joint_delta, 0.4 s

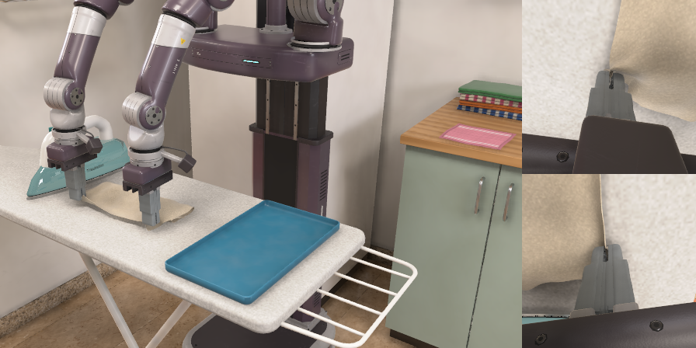R joints -8 67 20 59 0 33 92, 543 -120 911, 0 0 -100, 99 11 0, 2. L joints -12 68 15 67 1 29 -73, 528 92 908, 0 -1 -100, -99 -11 0, 2. Torso joints 886. Base. Camera 1225 852 1425, -76 -53 -38, -58 82 1

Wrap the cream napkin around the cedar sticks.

R515518473467500542486503 L511505481477499538489503 B500500500
